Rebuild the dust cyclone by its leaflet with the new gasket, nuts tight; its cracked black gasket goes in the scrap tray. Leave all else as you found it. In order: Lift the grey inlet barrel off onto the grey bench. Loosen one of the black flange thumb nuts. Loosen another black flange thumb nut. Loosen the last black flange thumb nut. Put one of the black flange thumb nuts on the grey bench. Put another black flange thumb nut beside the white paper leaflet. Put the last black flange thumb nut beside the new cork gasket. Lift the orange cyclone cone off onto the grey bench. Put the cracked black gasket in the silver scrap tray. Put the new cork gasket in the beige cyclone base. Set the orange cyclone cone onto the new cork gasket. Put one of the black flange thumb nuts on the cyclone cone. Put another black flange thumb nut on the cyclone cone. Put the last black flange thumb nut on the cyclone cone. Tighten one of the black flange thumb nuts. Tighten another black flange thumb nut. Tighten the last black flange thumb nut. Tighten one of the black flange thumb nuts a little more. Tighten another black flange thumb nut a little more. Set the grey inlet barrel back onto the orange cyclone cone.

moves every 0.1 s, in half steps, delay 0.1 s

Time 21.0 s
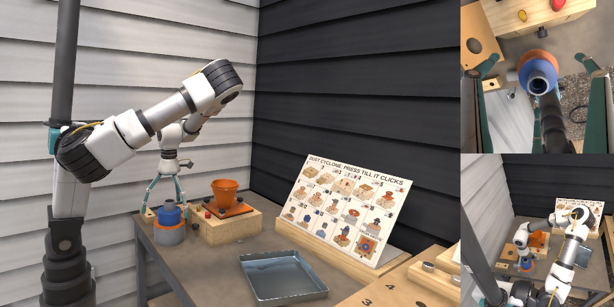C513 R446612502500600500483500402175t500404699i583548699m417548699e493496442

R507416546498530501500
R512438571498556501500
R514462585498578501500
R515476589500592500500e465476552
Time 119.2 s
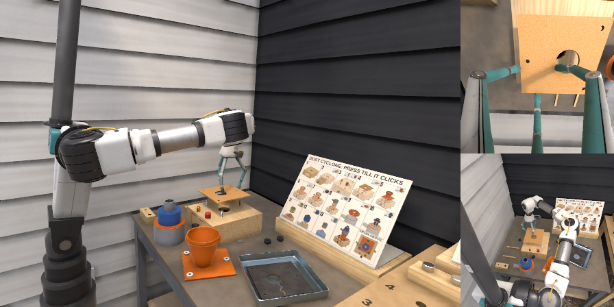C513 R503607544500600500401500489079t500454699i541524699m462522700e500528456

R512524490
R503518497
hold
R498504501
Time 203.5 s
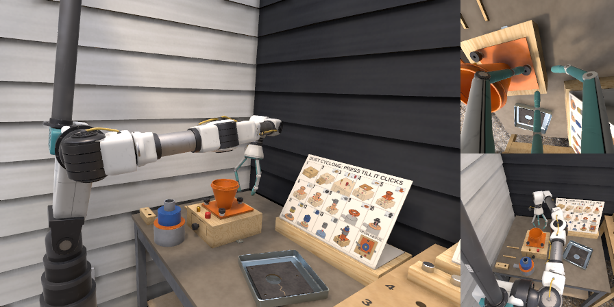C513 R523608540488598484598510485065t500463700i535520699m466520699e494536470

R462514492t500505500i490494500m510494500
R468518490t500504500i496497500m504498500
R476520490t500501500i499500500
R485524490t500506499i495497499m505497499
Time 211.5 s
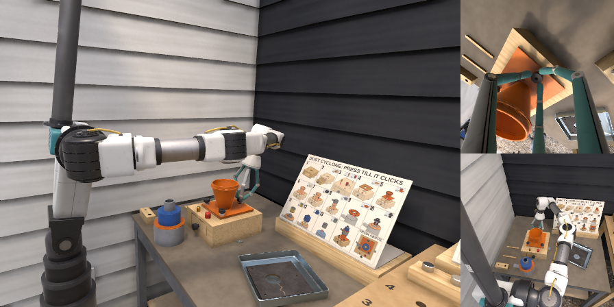C513 R517615537475597494569513428028t500479698i520501697m487515698e501541458

R520436469499518498500t500498501i501507501m495498501
R528426444501538496500t500500501i500505501
R529422421500562492500
R521420407502582491500m499500500
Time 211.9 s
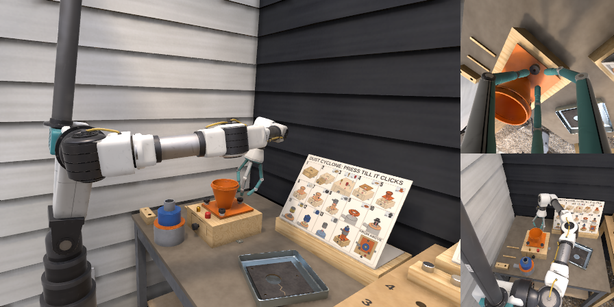C513 R520606534476597495563512423038t500474699i523511699m478513699e502536454

R503426401502594493500
R482436401503602495500
R462460405504604499500
R447486409505604503500e502490339
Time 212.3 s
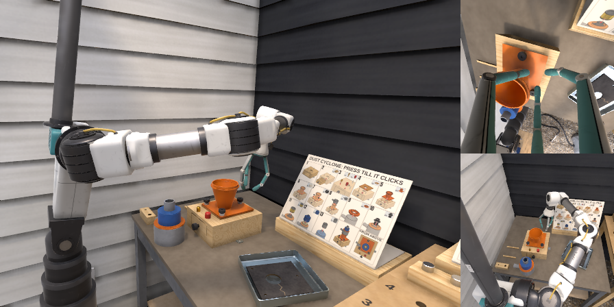C513 R522595520481598507523511403039t500474699i523513699m478513699e508529430

R434518417508604506500
R423542428509602510500
R410562449510598514500
R401574468511588516500
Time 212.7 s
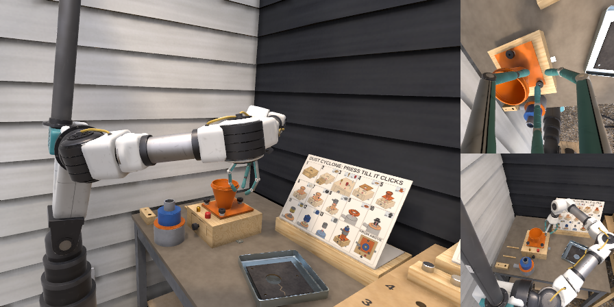C513 R514596507488597520467515407039t500474699i523513699m478513699e507528405

R409578487508566512500
R422574497505542509500e498524471
R448564507e502520493
R470554511e504518507
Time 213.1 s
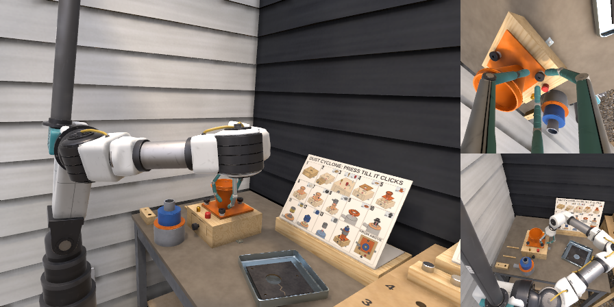C513 R501607504492595529433516428039t500474699i523513699m478513699e506532395

R486538510e504516505
R491526507
hold
R497504503
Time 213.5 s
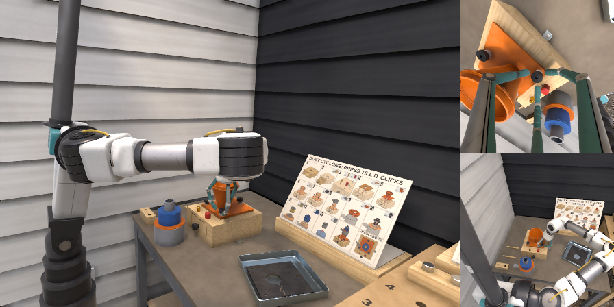C513 R497615505492595529430515430039t500474699i523513699m478513699e506534396

hold
hold
hold
Rt500506500i495498500m504497500
Rt500511500i490495500m509495500
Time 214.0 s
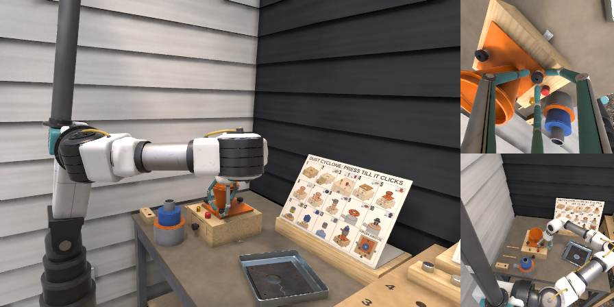C513 R497616506492595529430515430039t500474699i523513699m478513699e506535396

Rt500512500i490494500m509494500
R498498501500504500500t500501500i496497500m509495500
R496498499500518500500t500508497i490494496m508495497
R496498499500538500500t500524490i471483486m526485487
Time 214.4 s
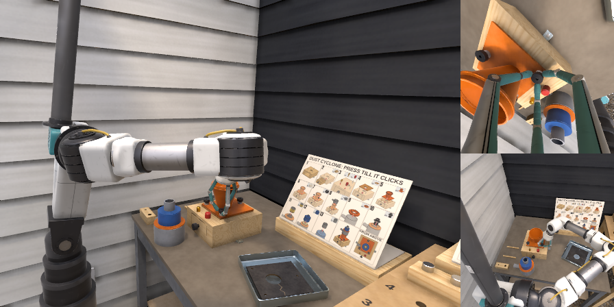C513 R497616506492595529429515431024t500481700i517509700m485509700e507535396

R494498500502556499500t500531487i464480481m533481482
R492496500502570499500t500529488i466481483
R490496501502574499500i465482483m533478482e498478509
R490496501500574500500t500528488i463483482m533477481e500472515
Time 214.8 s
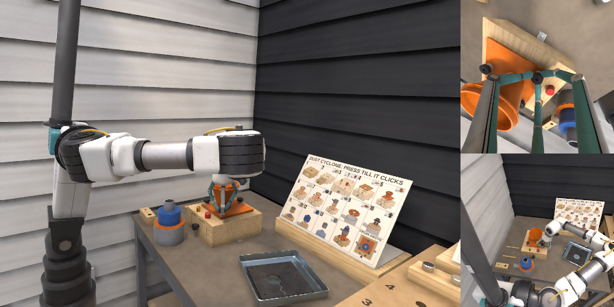C513 R497616506501595531412516454020t500484698i515506698m486511699e506533396

R492496502500566500500t500529488i462484481m533476481
R492496502500556500500t500530488i461484481m534475481
R494496502500540500500t500530487i460484480m535474480
R494496502500526500500t500531487i458483479m535473479
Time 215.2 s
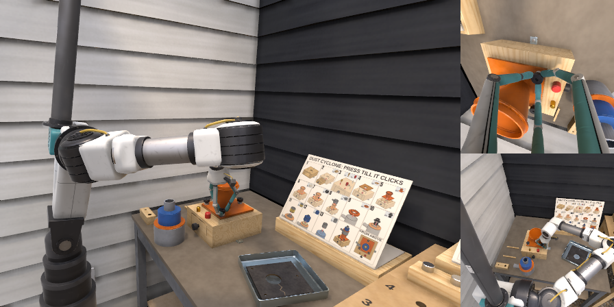C513 R497616506511595529402515487020t500484698i515506698m487510699e506529399

Rt500532486m536472478
Ri457483478m537471477
Rt500533485i456483477m538471476
Rt500534485i455482477m539470476
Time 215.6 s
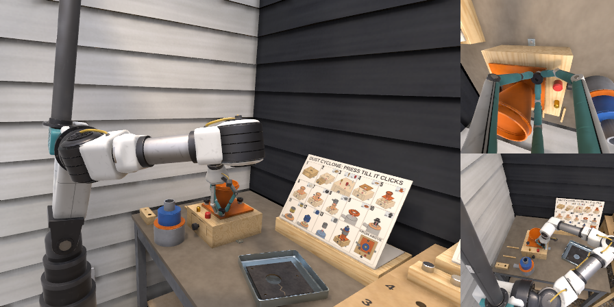C513 R497616505513595527401515495020t500484698i515506698m486510699e507528401

Ri454482476m540470475
Rt500537483i451480473m543468472
Rt500529488i462484482m534475481
Rt500510497i486495496m512491496
Rt500499500i501500500m499500500
Rt500499500i501501500m499500500
Rt500499500i501501500m498501500
Rt500499500m498501500
R498498501500494500500t500495500i504503500m495502500
R500498500500460500500t500493500i505505500m495502500
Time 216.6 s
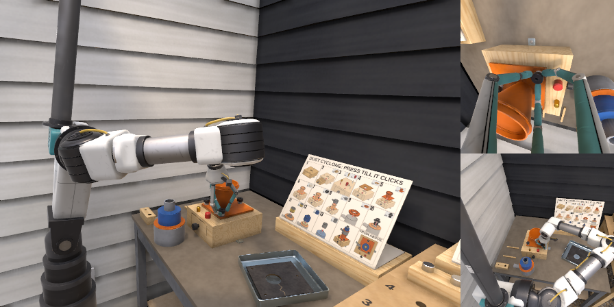C513 R497616506513595528401515495026t500481699i518508699m484511699e507528401

R504498499500420500500t500495500i504505500m496501500
R508498498500388500500m498500500
R510498497502378499500e499536473
R506498500502406499500m499500500e500526485
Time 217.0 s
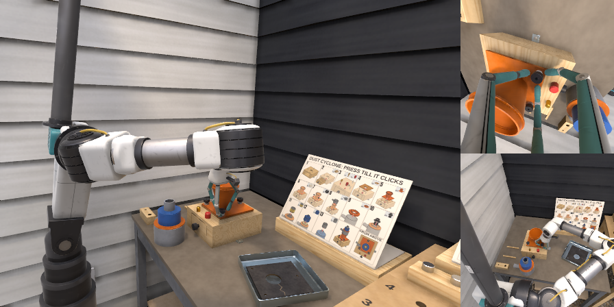C513 R497616506504595530408515464038t500474699i523513699m479513699e506532398

hold
hold
Rt500500501
hold
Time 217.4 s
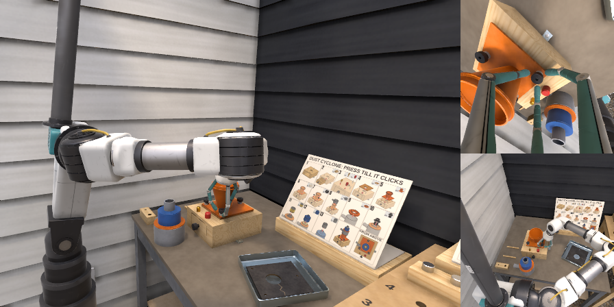C513 R497616506492595529429515431039t500474699i523513699m478513699e506534396

hold
Rt500503500i498499500m502499500
Rt500508499i494496500m507496500
Rt500512500i490494501m510494501
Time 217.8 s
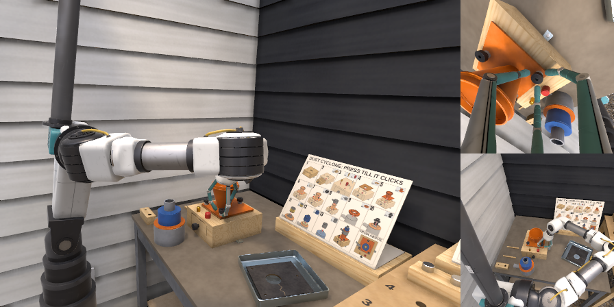C513 R497616506491595530430515430036t500476700i522513699m479512699e506534396

R496496501500502500500t500511500i490495500m510494500
R496496499500518500500t500501500i499500500m501499500
R494498500500536500500t500514494i481489492m519489491
R492498500500556500500t500529487i463479481m536478480
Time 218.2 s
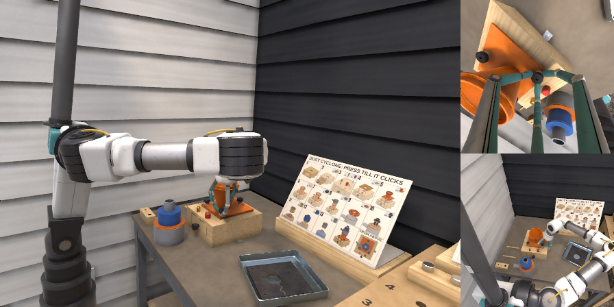C513 R497616505493595530427515434024t500482700i517509700m484510700e506534396

R492498500500570500500t500540480i451473470m548471469
R490496501500576500500t500536483i455478475m543472474
R490496501500574500500t500528488i462486483m535475480e500474515
R489496499499566498500t500531486i457492482m537469477
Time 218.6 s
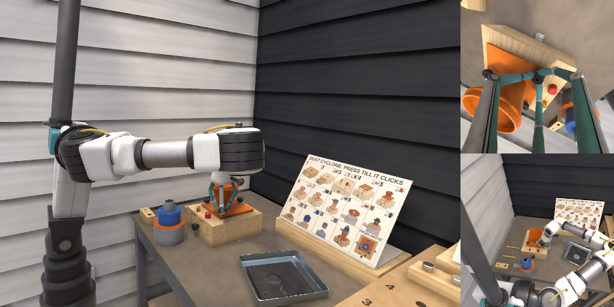C513 R497616506504595531408515464019t500485698i517499697m490513698e506532397

R491496498499556498500t500535484i451492478m538464474
R491496498500540500500t500537482i448491475m540462471
R493496498500526500500i448492475m539461471
Ri448494476m539460471
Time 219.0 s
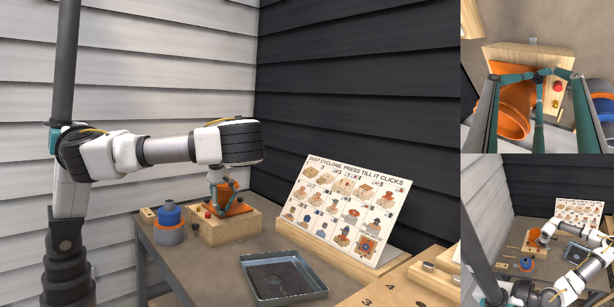C513 R497616506512595528402515491019t500485698i517500697m489513698e506528400

Ri448494476m539460471
hold
Ri448495476m540460470
hold
